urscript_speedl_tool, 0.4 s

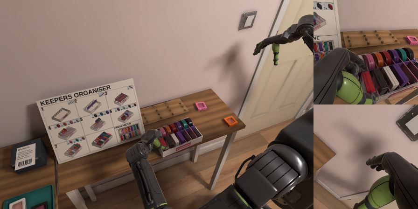R 539 543 909, 0 100 0, -54 0 84, 96, tips 15 -12 123, 21 106 124, 4 106 125, -13 107 122, -28 104 102. L 19 768 567, 64 72 27, 39 0 -92, 37, tips 15 -10 124, 16 -82 126, 7 -43 68, -10 -42 59, -22 -40 54. Base. Camera 1621, 0 69 73, 100 1 0

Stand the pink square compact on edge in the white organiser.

speedl(in_tool([0.000, 0.000, 0.000, 0.00, 0.00, 0.00]), a=5) # right
rq_move(0) # right
set_thumb([0.000, 0.000, 0.000]) # right
set_index([0.000, 0.000, 0.000]) # right
set_middle([0.000, 0.000, 0.000]) # right
set_ring([0.000, 0.000, 0.000]) # right
set_little([0.000, 0.000, 0.000]) # right
speedl(in_tool([0.083, -0.030, -0.006, 0.00, -0.22, 0.42]), a=5) # left
rq_move(152) # left
set_thumb([-0.001, 0.003, 0.000]) # left
set_index([-0.003, -0.005, 0.000]) # left
set_middle([0.000, -0.003, 0.007]) # left
set_ring([0.000, 0.002, 0.009]) # left
set_little([0.001, 0.002, 0.011]) # left
set_base([0.000, 0.000, 0.000])
